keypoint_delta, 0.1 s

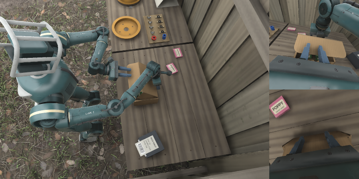R 150 1085 520, 22 98 3, 16 0 -99, 70. L -30 973 533, 94 35 6, 6 1 -100, 28. Base. Camera 1171, 0 92 40, 100 0 0

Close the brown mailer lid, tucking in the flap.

R493508498498501500499501500 L500500500500501500500501500 B500500500
